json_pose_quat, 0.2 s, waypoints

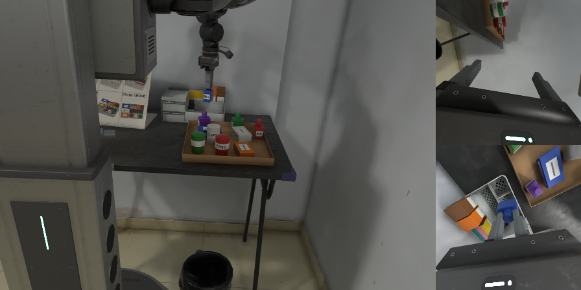R 622 -314 888, -1 0 -100, -96 29 1, 20. L 81 -57 826, 30 -95 -9, -30 -18 94, 110. Base. Camera -674 -302 1193, 91 -5 -41, -2 -100 6
{"right": {"position": [0.622, -0.314, 0.888], "rotation": [0.004, 0.596, -0.803, -0.003], "gripper": 0.020}, "left": {"position": [0.081, -0.057, 0.826], "rotation": [0.638, 0.738, -0.013, 0.217], "gripper": 0.110}, "base": [0.000, 0.000, 0.000]}

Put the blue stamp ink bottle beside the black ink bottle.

{"right": {"position": [0.663, -0.290, 0.887], "rotation": [0.000, 0.680, -0.733, -0.002], "gripper": 0.018}, "left": {"rotation": [0.639, 0.738, -0.013, 0.217]}}
